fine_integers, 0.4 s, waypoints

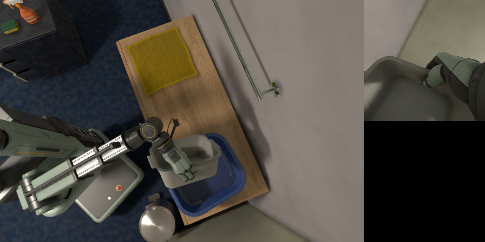R 473 502 385, 61 -4 -79, 77 -20 60, 0, tips 15 42 124, 20 54 125, 4 55 124, -11 54 120. Camera 416 500 1335, -11 13 -99, 74 67 0
47341,50189,38515,20441,16391,6523,0,1518,4197,12367,2015,5400,12458,439,5482,12390,-1140,5359,11957

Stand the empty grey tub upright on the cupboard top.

41799,57399,34024,24937,18918,5421,0,1701,7431,10613,1941,3016,11122,440,4964,12129,-1196,5164,11885
